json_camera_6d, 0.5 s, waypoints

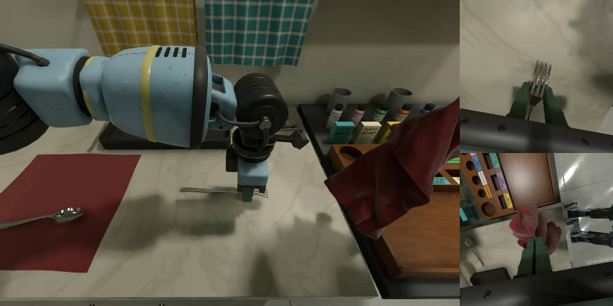R 256 -54 202, 2 71 70, -1 70 -71, 2. L 37 80 424, -1 71 71, -4 71 -71, 24. Base. Head 0 45. Camera 1207, 0 -71 -71
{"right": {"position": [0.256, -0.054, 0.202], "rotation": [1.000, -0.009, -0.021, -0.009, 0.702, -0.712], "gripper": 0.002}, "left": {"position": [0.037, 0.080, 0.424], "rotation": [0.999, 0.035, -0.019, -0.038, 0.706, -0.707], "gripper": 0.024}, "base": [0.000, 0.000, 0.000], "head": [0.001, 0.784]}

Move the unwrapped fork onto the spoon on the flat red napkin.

{"right": {"position": [0.256, -0.054, 0.202], "rotation": [1.000, -0.009, -0.021, -0.009, 0.702, -0.713], "gripper": 0.002}, "left": {"position": [-0.148, 0.081, 0.398], "rotation": [1.000, -0.009, -0.012, -0.002, 0.703, -0.711], "gripper": 0.014}, "base": [0.000, 0.000, 0.000], "head": [0.001, 0.784]}
